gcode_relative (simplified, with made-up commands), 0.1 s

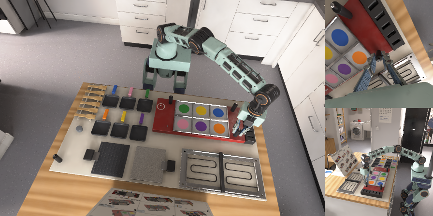R 551 421 87, 0 0 -100, 36 93 0, 20. Base. Camera 1036 79 892, -57 -5 -82, -13 99 4

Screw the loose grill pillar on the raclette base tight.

G91 G1 X0.0 Y0.0 Z0.0 A0.0 B0.0 C-11.5 S10.7
